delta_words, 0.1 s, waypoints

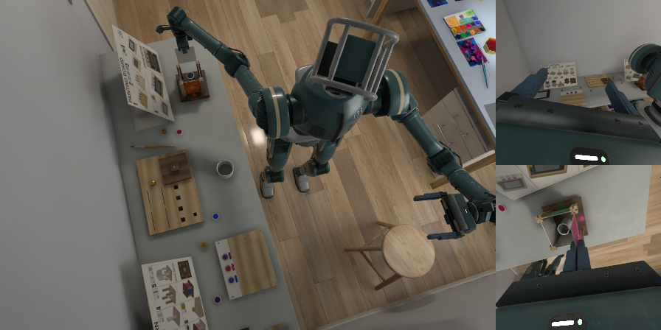R -251 1328 967, 0 100 0, -21 0 98, 1. L 548 994 160, -99 7 -9, -7 24 97, 110. Base. Camera 1571, 2 95 30, 100 -3 0

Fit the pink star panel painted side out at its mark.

R left 2 down 7 near 1 cw 1 close 1 L right 0 B500500500
